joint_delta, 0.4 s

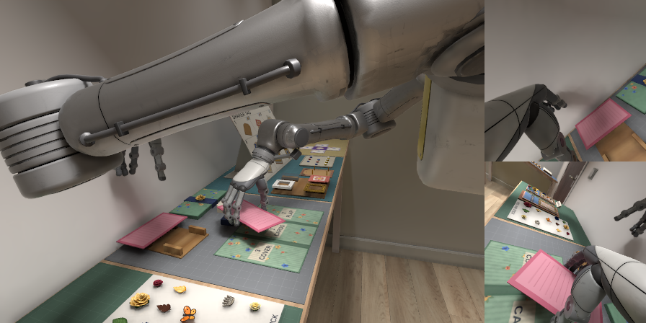R joints 37 50 -58 120 58 -54 -2, 525 -104 64, 0 0 -100, 32 95 0, 91, tips 10 -3 133, 25 103 135, 6 106 135, -11 102 131. L joints 64 39 -65 106 37 -87 81, 699 86 213, 0 0 -100, -100 -10 0, 99, tips 9 8 133, 24 -105 137, 7 -110 135, -11 -111 131. Torso joints 783. Camera 97 542 426, 55 -79 -27, -83 -56 -4

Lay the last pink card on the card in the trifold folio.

R529573481511698518253499t500501500i500500500m500500500r500500500 L475405451352430579516501t500500500i500496499m500500500r500500500
